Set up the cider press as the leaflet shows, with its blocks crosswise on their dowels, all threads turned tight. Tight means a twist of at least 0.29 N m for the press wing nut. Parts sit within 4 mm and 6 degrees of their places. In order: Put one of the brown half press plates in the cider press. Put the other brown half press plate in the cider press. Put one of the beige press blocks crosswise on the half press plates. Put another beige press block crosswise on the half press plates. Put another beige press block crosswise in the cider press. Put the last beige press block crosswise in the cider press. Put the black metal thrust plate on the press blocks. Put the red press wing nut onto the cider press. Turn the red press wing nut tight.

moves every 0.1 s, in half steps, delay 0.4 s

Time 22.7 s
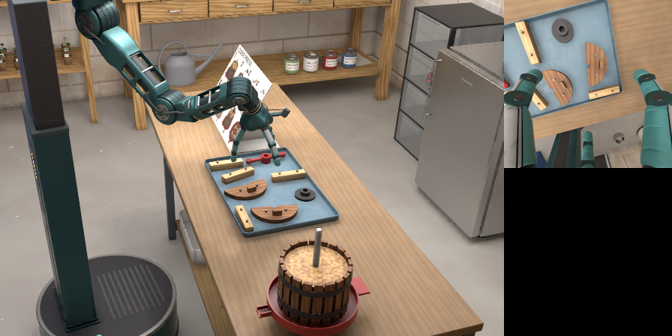C531 R511735656516598493457500410148t500416653i573542653m427542653e441705673

hold
R498508507t500506500i495497500m505497500
R493520517502502499500t500512500i490494500m510494500
R489538530502504499500t500511500i490494500m510494500
R484554543503504500500t500508500i491495500m509495500
R484554540503504500500t500506500i491495500m509495500
R488538529t500505500i491495500m509495500
R492524518502502499500t500506500i491495500m509495500
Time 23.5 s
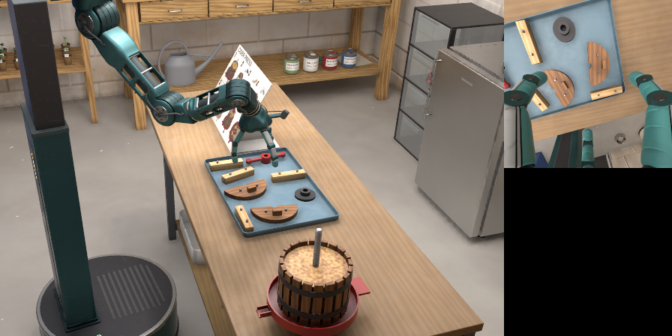C531 R510738658516598493456501410133t500425653i565537653m435537653e440707674

R495520515t500507500i491495500m509495500
R495520515502502499500t500508500i490494500m510494500
R493522517t500508500i490494500m510494500
R493522517t500508500i490494500m510494500
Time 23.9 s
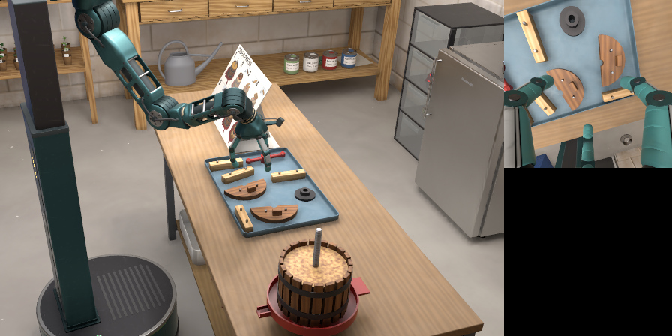C531 R507747666516599494454502411111t500433653i554531653m446531653e435714680

R493522517t500508500i490494500m510494500
R495520515503502500500t500508500i489494500m511494500
R495522515t500510500i489494500m511494500
R495524515t500512500i489494500m511493500
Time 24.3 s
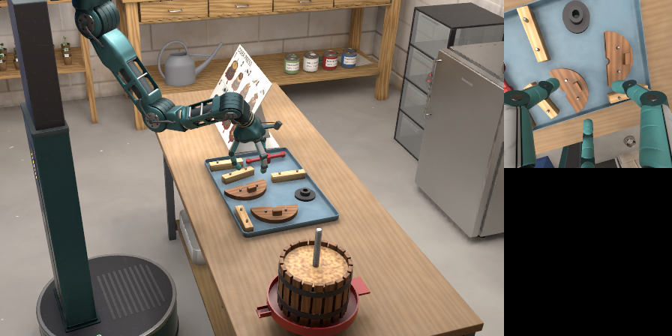C531 R506752669517598495453503412086t500443653i542524653m458524653e432717682

R495524512t500512500i490494500m510494500
R495524512502502499500t500513499i495497499m506497499
R496524511t500513499i496498499m504498499
R497522508t500502499i497498499m503498499
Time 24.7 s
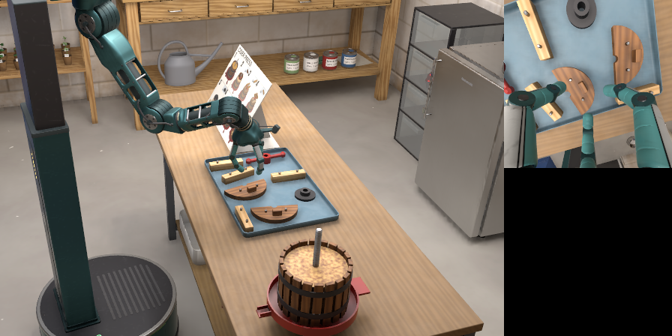C531 R505757672516599496452504412059t500455653i529517653m471517653e429719684

R497518505t500506497i487493495m512493495
R500512503t500502500i499500500m501500500
Rt500502501
R500500500t500501502
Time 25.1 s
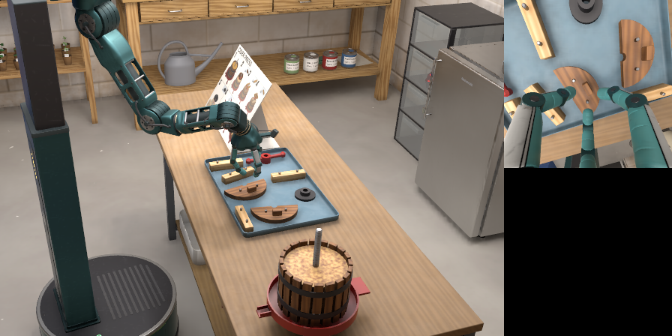C531 R504762675517599496451505413036t500471652i522513652m478512652e427721686

Rt500503501
Rt500508497i490494496m510494496
Rt500502500i500500501m499500501
hold
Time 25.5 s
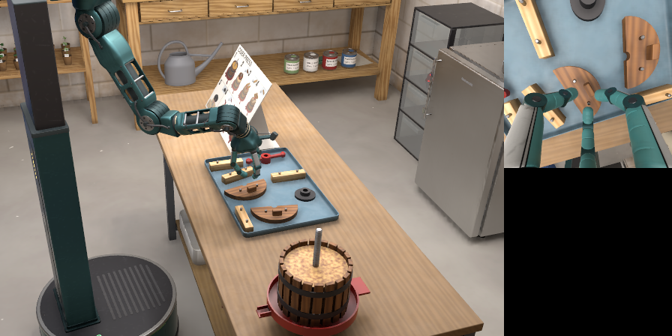C531 R504764675517599496451505413031t500473652i519511652m481511652e426721687

Ri505503502m495503502
hold
R500514500
R500536500
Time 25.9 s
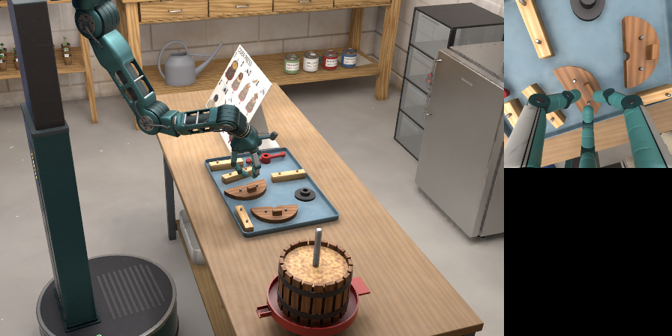C531 R504764675517599496451505413024t500478652i517510651m483510651e426721687

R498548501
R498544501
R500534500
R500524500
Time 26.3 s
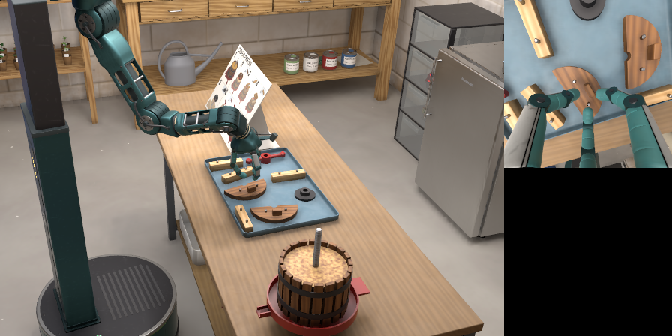C531 R504766675517599496451505413030t500476653i520512653m480512653e426722687

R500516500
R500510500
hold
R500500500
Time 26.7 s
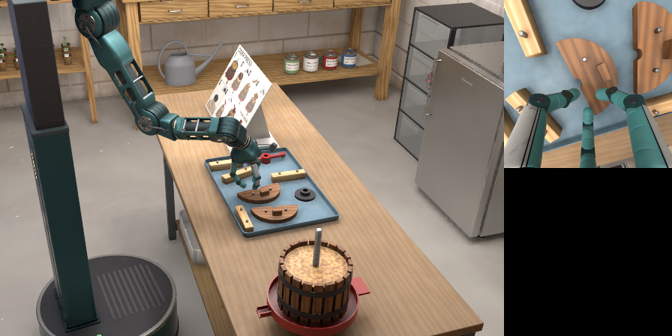C531 R504775675517599496452505413030t500476653i520512653m480512653e425722687

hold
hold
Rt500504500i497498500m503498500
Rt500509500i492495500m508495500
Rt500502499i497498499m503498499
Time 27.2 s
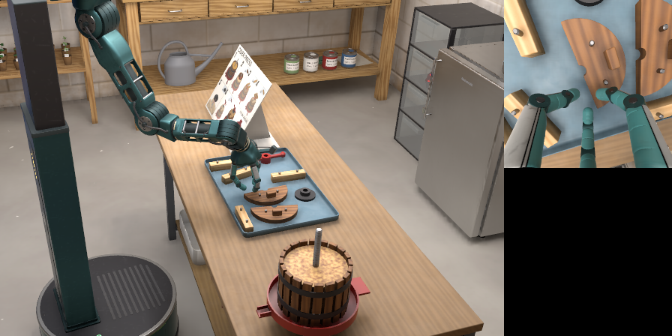C531 R504776675517599496451505413030t500476653i520512653m480512653e424722687

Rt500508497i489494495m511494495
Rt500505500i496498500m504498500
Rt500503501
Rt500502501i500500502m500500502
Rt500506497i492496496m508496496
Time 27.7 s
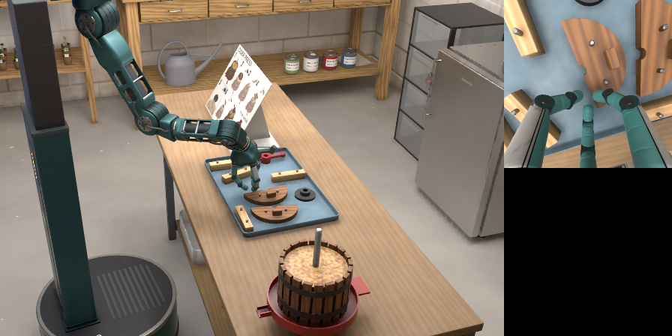C531 R504776675517599496451505413018t500482652i515509652m485509652e424722687

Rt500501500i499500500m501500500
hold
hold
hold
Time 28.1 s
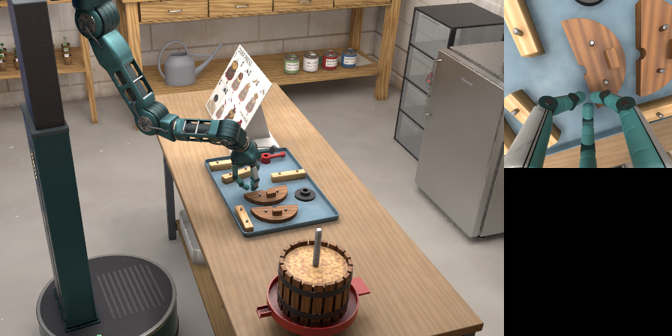C531 R504776675517599496451505413009t500487652i511506652m489506652e424722687

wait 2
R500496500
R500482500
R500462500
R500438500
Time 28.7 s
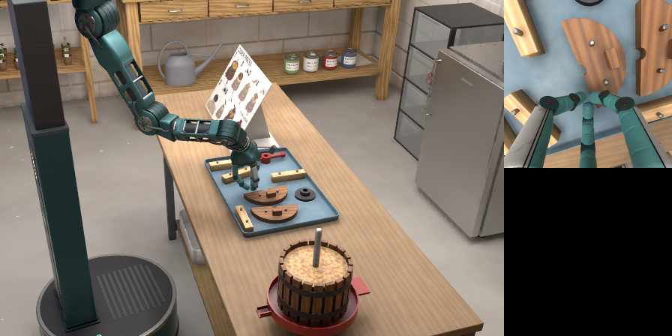C531 R504776675517599496451505413007t500488652i510506652m490506652e424722687

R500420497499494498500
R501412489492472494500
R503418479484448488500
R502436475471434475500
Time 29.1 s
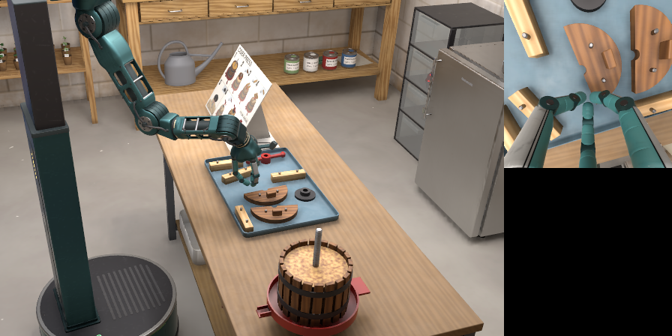C531 R504771675517598496451505413007t500488652i510506652m490506652e425722687

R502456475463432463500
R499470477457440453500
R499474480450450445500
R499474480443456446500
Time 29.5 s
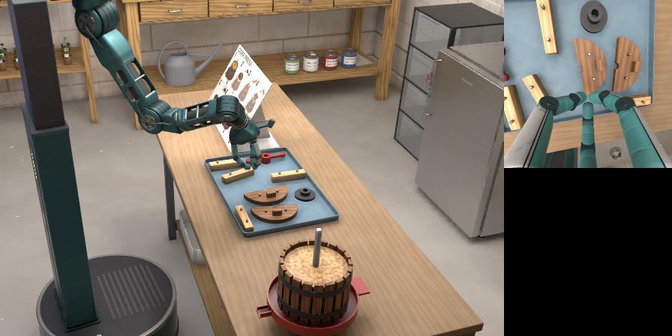C531 R504753672526596493475499403007t500488652i510506652m490506652e428720685

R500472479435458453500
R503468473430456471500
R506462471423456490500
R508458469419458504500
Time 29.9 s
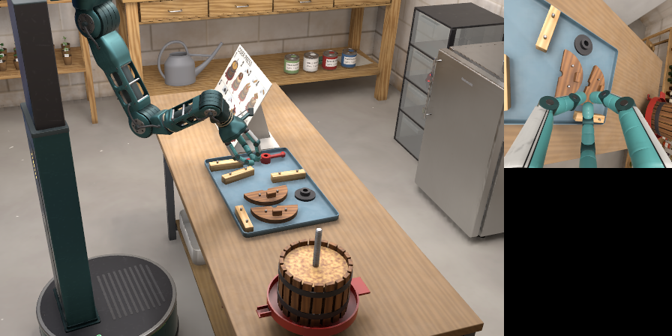C531 R505746667563575481511467406007t500488652i510506652m490506652e420725687

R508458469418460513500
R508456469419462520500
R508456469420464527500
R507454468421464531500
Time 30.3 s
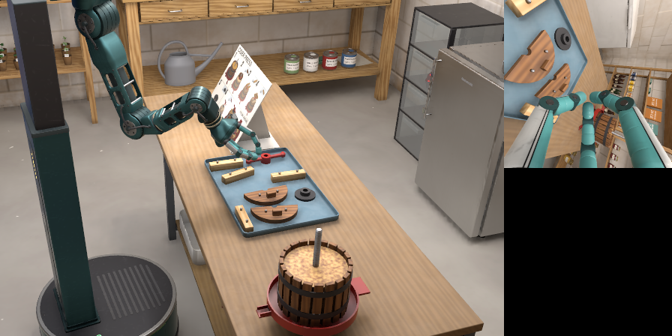C531 R506738661582550472528423443007t500488652i510506652m490506652e412728691

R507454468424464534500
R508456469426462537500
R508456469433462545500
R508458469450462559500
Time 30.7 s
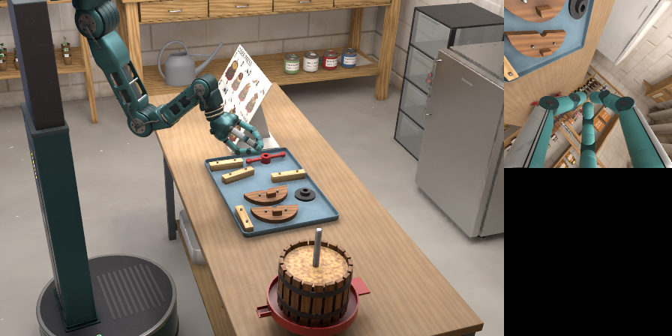C531 R508728654583545468549413505007t500488652i510506652m490506652e418726691

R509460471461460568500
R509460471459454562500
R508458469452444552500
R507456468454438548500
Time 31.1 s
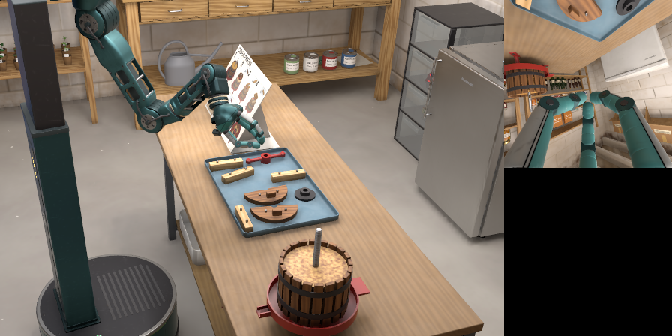C531 R509719647577554467562447558007t500488652i510506652m490506652e425723691

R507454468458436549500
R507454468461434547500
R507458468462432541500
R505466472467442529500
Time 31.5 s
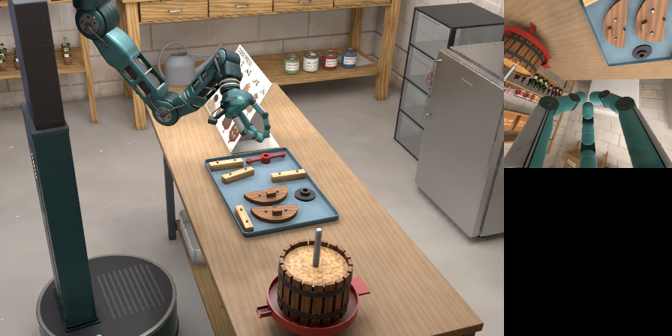C531 R511711641560574471547496588007t500488652i510506652m490506652e438713687

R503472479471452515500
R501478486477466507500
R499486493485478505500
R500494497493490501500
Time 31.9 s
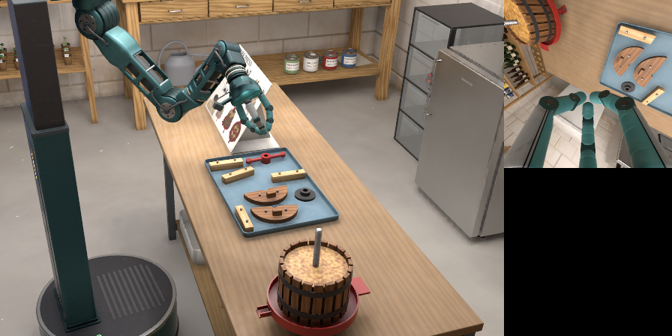C531 R512702634547585475497530595007t500488652i510506652m490506652e443708682

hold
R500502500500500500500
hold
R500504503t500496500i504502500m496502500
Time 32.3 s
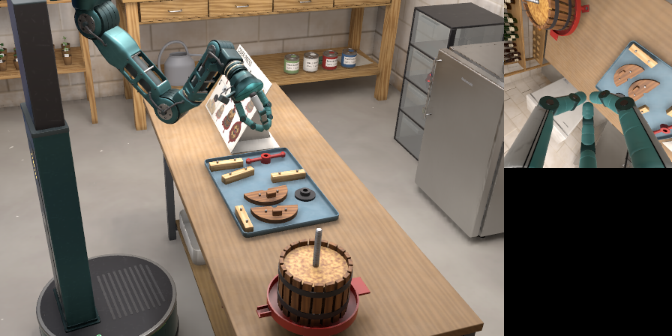C531 R512697631547584473474543587007t500488652i510506652m490506652e442708679

R501516510503500503500t500491500i508505500m491505500
R504532520504500505500t500490500i510505500m490506500
R508552530508500506500
R510570539511498509500
R511584549510498512500
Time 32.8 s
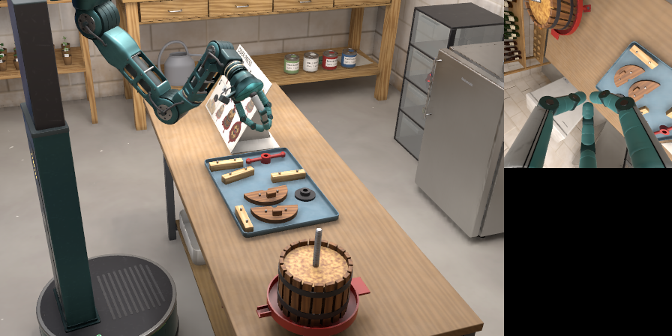C531 R512698631548584473474543586009t500487652i511506652m489506652e441708679

R512590553512498514500t500499500
R513594555512498514500
R513596555510498515500
R513596555510498515500
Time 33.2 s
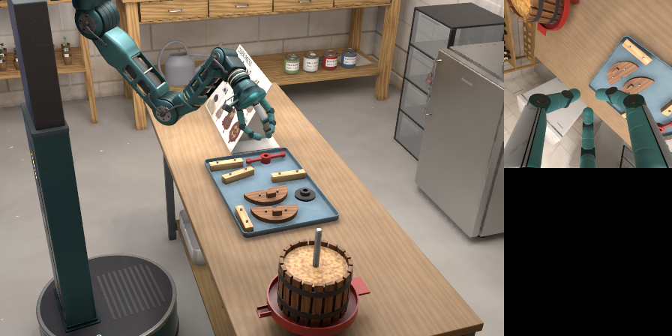C531 R513708637543587478471537588030t500477652i520512652m480512652e439711682

R513596555510498515500
R512594553510500515500
R512592553509500516500
R511584549507498515500
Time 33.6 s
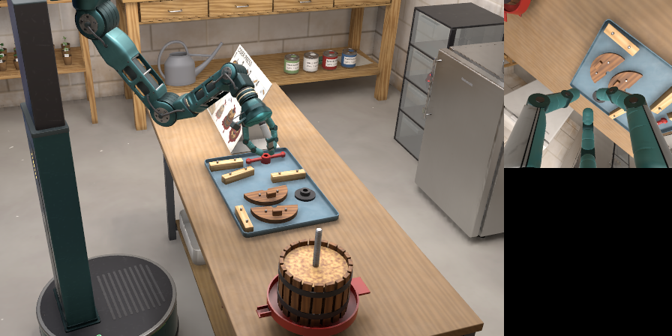C531 R516728649534593485467526591031t500476652i521512652m479512652e437715688

R507572539505498512500
R505556524504498507500
R503540513
R502526509501500502500
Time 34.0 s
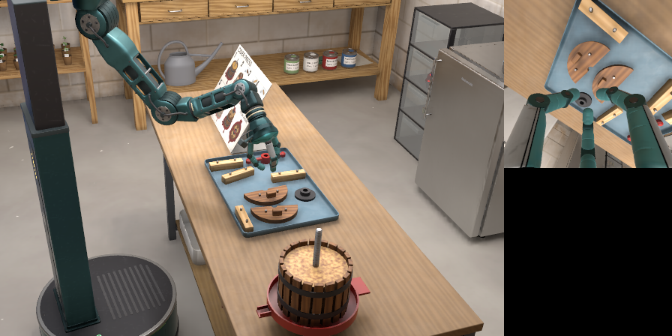C531 R518749661523597493464516592031t500476652i521512652m479512652e437716693

R500516506
R500508503
hold
hold
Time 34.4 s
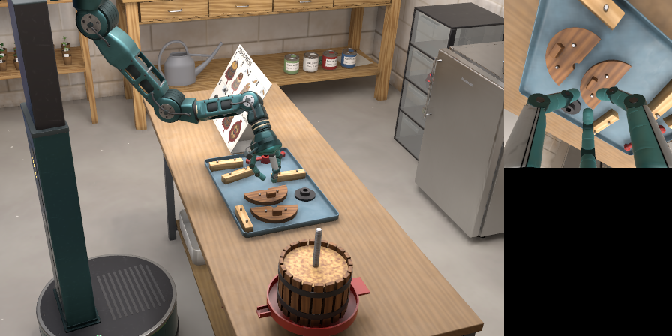C531 R520762667517598496462511592031t500476652i521512652m479512652e438715695

hold
hold
R499522498
R497542500
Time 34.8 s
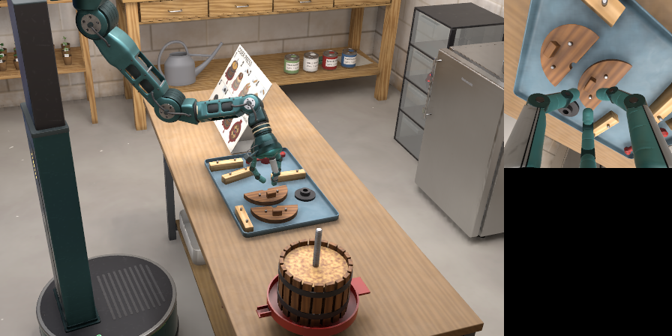C531 R520764668517599496462510592031t500476652i521512652m479512652e438715695

R497548500
R500538500
R500528500
R500520500
R500514500
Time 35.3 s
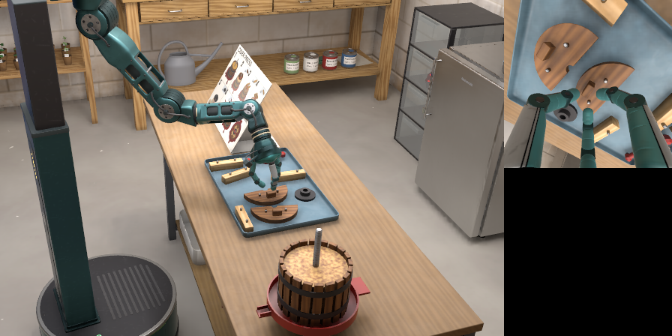C531 R519770667516599496462510592031t500476652i521512652m479512652e438715695

hold
R500502500
R500502500
hold
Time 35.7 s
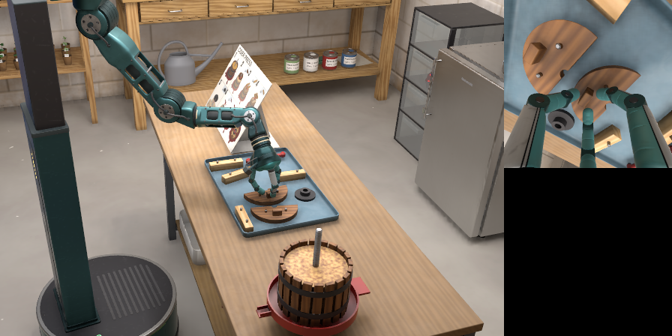C531 R519776667516599496462510592031t500476652i521512652m479512652e438715695

Ri501501501
Rt500502500i499499501m502499500
Rt500508500i494497501m507496500
Rt500507500i495497500m506497500
Rt500505498i493496497m507496497
Rt500509495i486492492m513492492
Rt500516491i480488486m520489487
Rt500517491i482489488m516491490
